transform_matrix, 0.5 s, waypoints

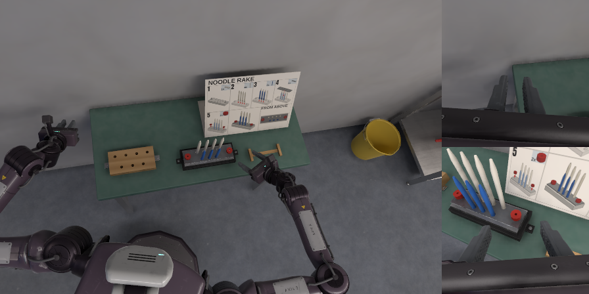R 590 -200 158, 42 67 -61, 85 -53 0, 70. L 446 474 240, 73 25 -64, 32 -95 0, 21. Base. Camera 137 -33 1334, 37 -4 -93, 31 -94 16
right matrix: 0.322 0.849 0.418 0.590 0.524 -0.528 0.668 -0.200 0.789 0.004 -0.615 0.158; gripper: 0.070
left matrix: 0.606 0.321 0.728 0.446 0.205 -0.947 0.248 0.474 0.769 -0.001 -0.639 0.240; gripper: 0.021
base: 0.000 0.000 0.000

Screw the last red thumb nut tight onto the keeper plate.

right matrix: 0.322 0.851 0.414 0.588 0.525 -0.525 0.670 -0.203 0.787 0.002 -0.616 0.162
left matrix: 0.607 0.321 0.727 0.447 0.205 -0.947 0.247 0.474 0.768 -0.001 -0.641 0.239
